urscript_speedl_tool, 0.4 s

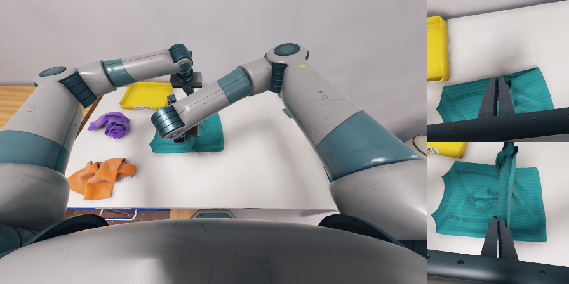R -114 505 364, -1 87 50, 100 0 0, 4. L -113 506 601, 0 94 35, 100 0 0, 4. Base. Head 0 57. Camera 1436, 0 84 54, 100 0 0

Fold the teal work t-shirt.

speedl(in_tool([0.049, 0.106, -0.089, 0.00, 0.00, 0.00]), a=5) # right
rq_move(243) # right
speedl(in_tool([0.033, 0.106, -0.090, 0.00, 0.00, 0.00]), a=5) # left
rq_move(255) # left
set_base([0.000, 0.000, 0.000])
set_head([0.00, 0.00])
